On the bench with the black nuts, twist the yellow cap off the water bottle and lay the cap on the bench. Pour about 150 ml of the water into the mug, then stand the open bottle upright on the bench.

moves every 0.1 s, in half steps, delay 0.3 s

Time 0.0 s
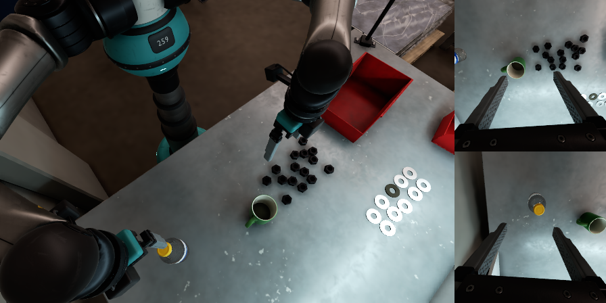C565 R463615250501600501577499564080e405569283 L533616309500600500576500565080e547564374

hold
R502502501498502499500 L500500500500504500500
R503504503492506499500 L500500500500510500500
R504506506484512499500 L500500500500514500500
R506510506478520497500 L500500500500514500500
R508514507472524497500 L500500500500514500500
R509516509470524496500 L500500500500516500500
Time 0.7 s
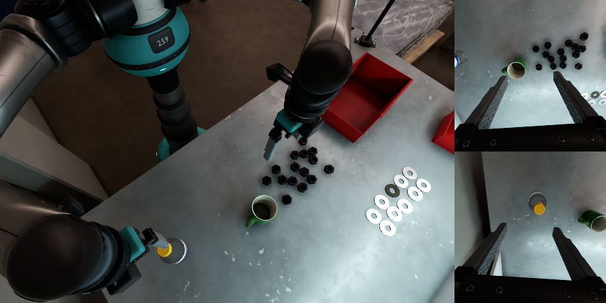C565 R463616250501600496579502562080e404570283 L533616309500600500579500561080e547564374

R509516511470524496500 L500500500500516500500
R509518511472524497500 L500500500500514500500
R509520509472524497500 L500500500500514500500
R509522509470524496500 L500500500500516500500
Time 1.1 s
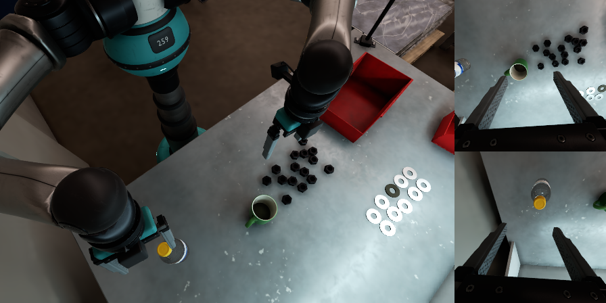C565 R465619252500596473589512544080e400571284 L533616309500600500586500550080e547564374

R509522511470526496500 L500500500500516500500
R508526513472526497500 L500500500500514500500
R508528513470524496500 L500500500500514500500
R508532513470524496500 L500500500500514500500
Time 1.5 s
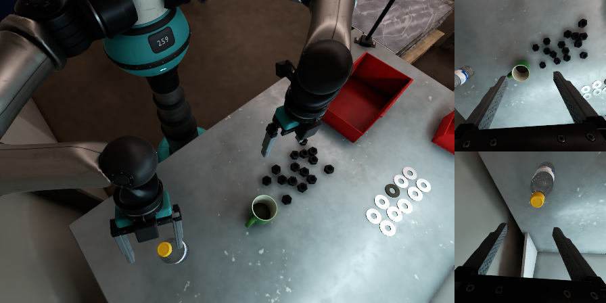C565 R467623254496589455595518526080e401573283 L533616309500600500591500542080e547564374

R508536515470526496500e554516497 L500500500500516500500
R508540515472526497500e559508499 L500500500500516500500
R510544516472524497500e569508502 L500500500500514500500
R507552517470524496500e580508506 L500500500500514500500
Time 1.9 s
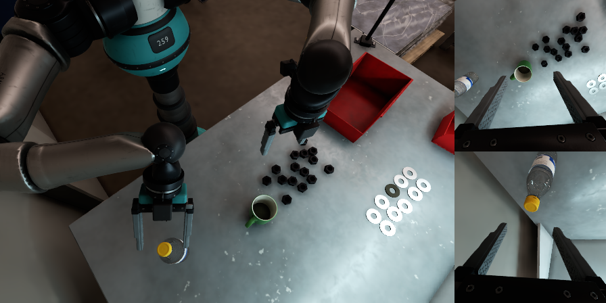C565 R469630257487577438598519504080e408577282 L533616309500600500595500532080e547564374

R506560519469524498500e587522512 L500502500500514500500
R508566520472524497500e590528520 L500498500500514500500
R508576521472524497500e594536529 L500498500500516500500
R507586523472524497500e596552542 L500500500500516500500
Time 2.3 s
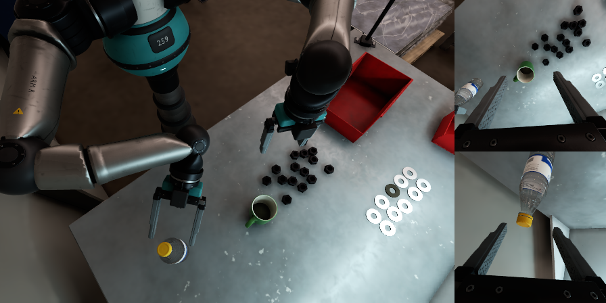C565 R470640261476562425597516481080e423579282 L533617309500600500598500521080e547565374

R510588522472524497500e584572553 L500500500500514500500
R510586522474522496500 L500502500500514500500
R506570519478516497500 L500502500500514500500
R504546514486510497500 L500500500500514500500
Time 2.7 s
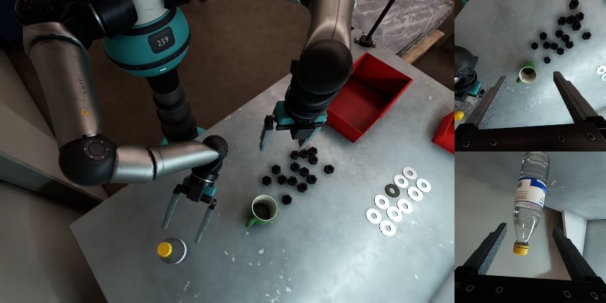C565 R472657265462545419592508461080e443588288 L533616309500600500600500510080e547565374

R502524507492506497500 L500500500500512500500
R501510503
L500500500
hold
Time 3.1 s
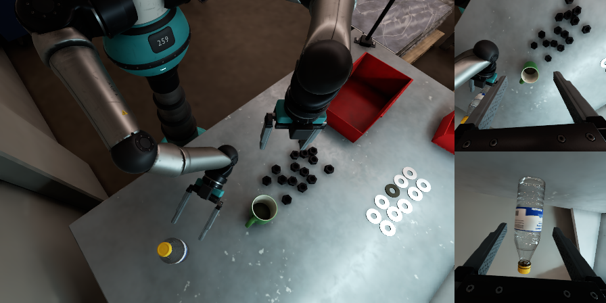C565 R473670269453534419587500450080e454603299 L533616309500600500600500499080e547565374

hold
R496502494
R492504487
R485506474
R478510459
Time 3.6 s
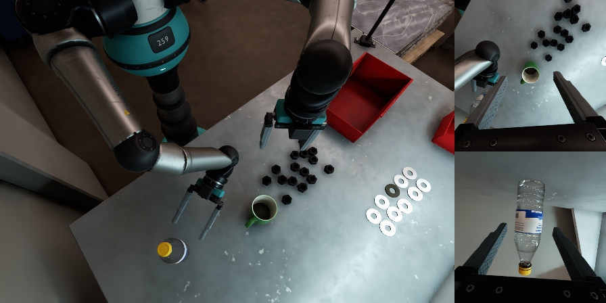C565 R474671269453534419587500450080e455604300 L533616309500600500600500498080e547565374

R471512448
R470514446
R469514448
R470514450
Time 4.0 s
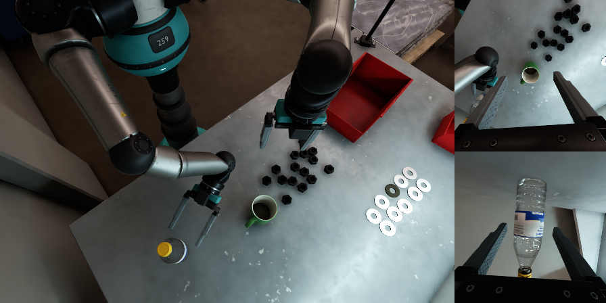C565 R470672264453534419587500450080e452604299 L533616309500600500600500498080e547565374

R476510458
R482506471
R490504484
hold
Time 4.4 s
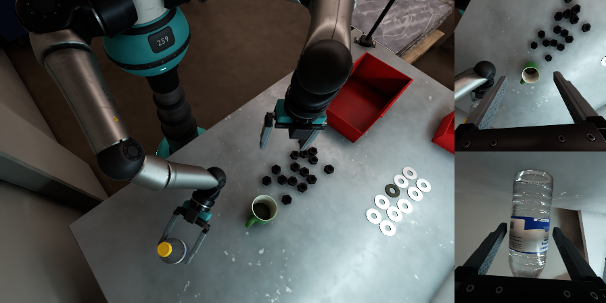C565 R464675252453534419587500450080e447604296 L533616309500600500600500498080e547565374

hold
R500500500500500500460
R500500500500500500460
R500500500500500500460
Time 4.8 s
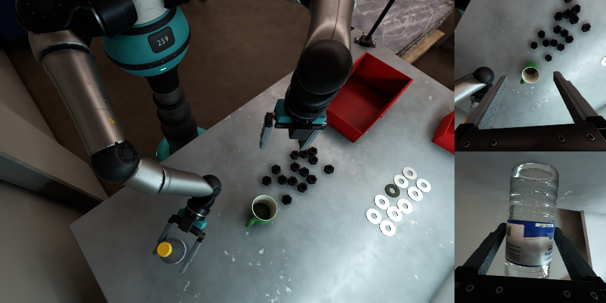C565 R461677248453534419587500450080e446604295 L533616309500600500600500498080e547565374

R500500500500500500460
R502500501500500500490
R502494501500500500490
R502484501500500500490
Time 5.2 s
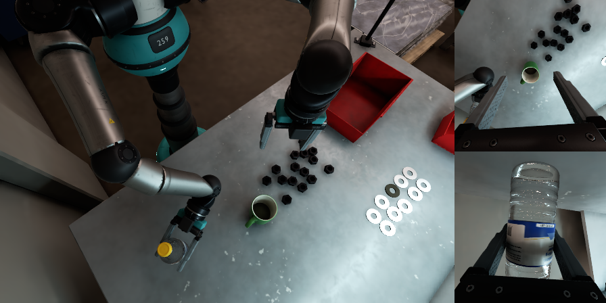C565 R461677248453534419587500450063e446604295 L533616309500600500600500498080e547565374

R500466500
R500450500
R500448500
R500460500
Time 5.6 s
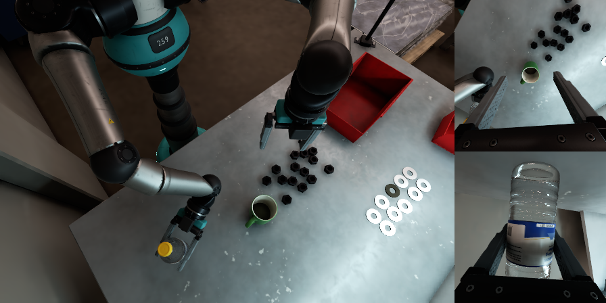C565 R461676249453534419587500450063e445603294 L533616309500600500600500498080e547565374

R500478500
hold
hold
R501498503 L498500499500500500476
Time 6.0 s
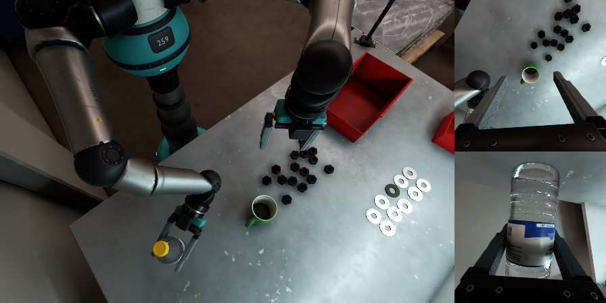C565 R461666248453534418587500450063e443596290 L533616309500600500600500498080e547565374

R508498507500498500500 L491502495
R520498517502494501500 L482504485
R537496529500490500500 L465508473
R553496543500486500500 L447514461
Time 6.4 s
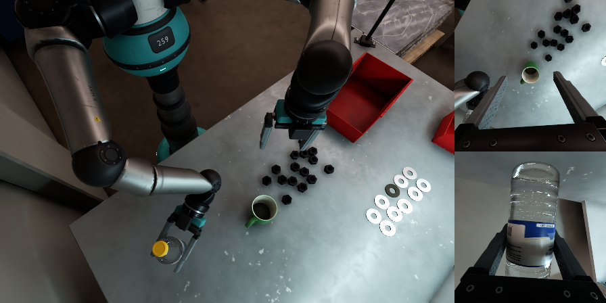C565 R461665248453534419587500450063e443596290 L533616309500600500600500498077e547565374

R570498557500480500500 L432516450
R582498565500476500500 L427518442
R585498568500476500500 L423518441
R583498568500478500500 L423518441
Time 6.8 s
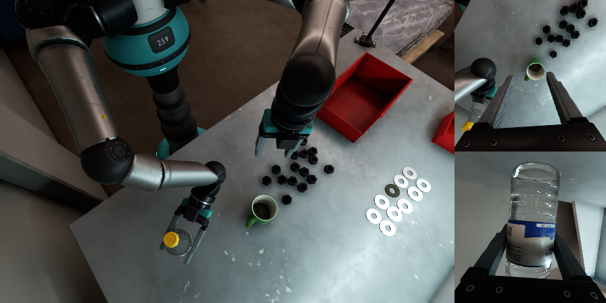C565 R469665254459534416590500456063e447596292 L525618303500600500600500498056e543565368

R575496561500480500500 L429516447
R563496551500482500500e528508528 L439514455
R543498535500486500500 L458510467
R527498521500492500500 L473506480
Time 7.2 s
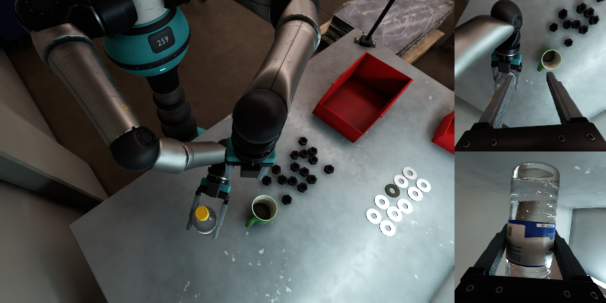C565 R486665268474534410596500472063e458598300 L509622291500600501600500498056e530567355

R514498509 L488504492
R505498504
hold
L500498500
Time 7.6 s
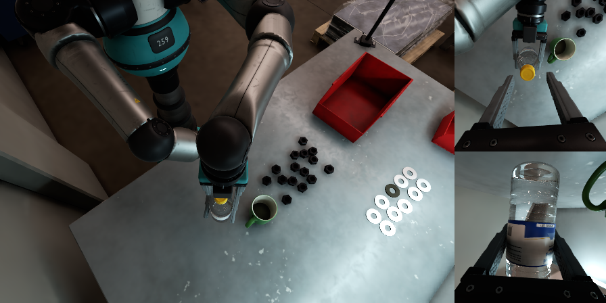C565 R497665276483534407598500482063e463599305 L499624284500600500600500498056e519568348

hold
hold
L502508501500500500490
L502518501
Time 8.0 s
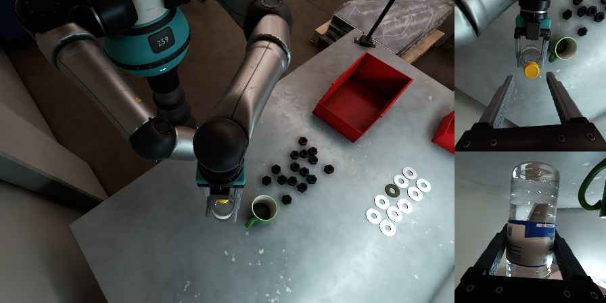C565 R497665276483534407598500482063e464600305 L498625283500600500600500498056e519568348

L503528503
L503534503
L502530501
L500522500
